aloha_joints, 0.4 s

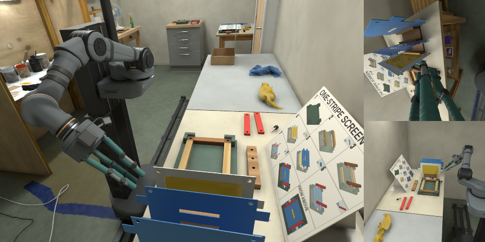R joints 36 62 59 64 23 85 -85, 334 -567 137, 70 0 -71, -61 -52 -60, 30. Torso joints 771. Base. Camera 584 -948 572, -22 83 -52, 97 22 -7
[0.626, 1.074, 1.037, 1.112, 0.393, 1.490, -1.482, 0.24, 0.771, 0.000, 0.000, 0.000]

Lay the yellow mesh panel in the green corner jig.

[0.604, 1.080, 1.051, 1.113, 0.420, 1.460, -1.480, 0.24, 0.771, 0.000, 0.000, 0.000]
